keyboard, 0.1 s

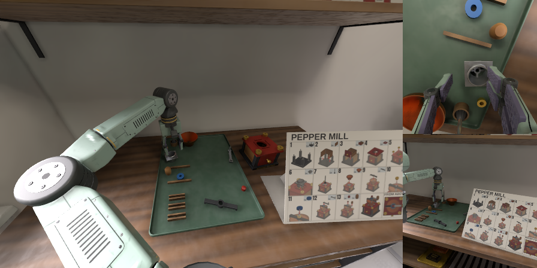R -131 416 489, 1 100 0, -92 1 -39, 57. Base. Camera 495, 0 57 82, 100 0 0

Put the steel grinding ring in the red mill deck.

> a2 s1
